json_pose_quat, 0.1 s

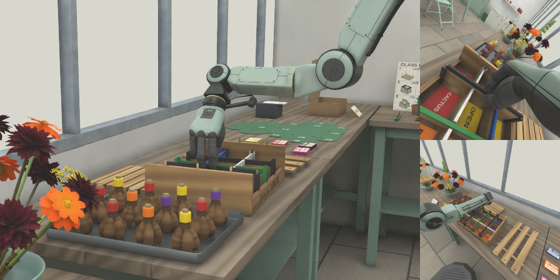R 527 -197 90, 4 5 -100, 48 87 6, 2, tips 20 45 148, 31 66 150, 9 66 150, -13 52 68. Base. Camera 776 1284 467, -16 -97 -20, -99 16 1
{"arm": {"position": [0.527, -0.197, 0.090], "rotation": [0.012, 0.250, 0.968, 0.028], "gripper": 0.002, "thumb": [0.020, 0.045, 0.148], "index": [0.031, 0.066, 0.150], "middle": [0.009, 0.066, 0.150], "ring": [-0.013, 0.052, 0.068]}, "base": [0.000, 0.000, 0.000]}

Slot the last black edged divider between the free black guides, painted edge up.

{"arm": {"position": [0.527, -0.197, 0.078], "rotation": [0.013, 0.250, 0.968, 0.028], "gripper": 0.000, "thumb": [0.022, 0.054, 0.145], "index": [0.030, 0.061, 0.149], "middle": [0.008, 0.061, 0.148]}}
